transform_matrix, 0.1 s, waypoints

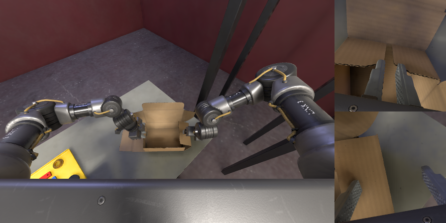R 418 -146 111, 37 6 -93, 2 -100 -6, 91. L 420 141 78, 7 -26 -96, 100 2 6, 18. Base. Head 0 56. Camera 119 0 765, 56 0 -83, 0 -100 0
right matrix: 0.927 0.021 0.374 0.418 -0.002 -0.998 0.060 -0.146 0.374 -0.057 -0.926 0.111; gripper: 0.091
left matrix: -0.004 0.998 0.067 0.420 0.965 0.022 -0.263 0.141 -0.264 0.063 -0.962 0.078; gripper: 0.018
base: 0.000 0.000 0.000
head: 0.000 0.977

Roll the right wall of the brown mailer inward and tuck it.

right matrix: 0.928 0.021 0.371 0.418 0.006 -0.999 0.040 -0.126 0.372 -0.035 -0.928 0.101; gripper: 0.097
left matrix: -0.007 0.998 0.064 0.420 0.965 0.024 -0.261 0.141 -0.262 0.060 -0.963 0.071; gripper: 0.019
head: -0.017 0.973
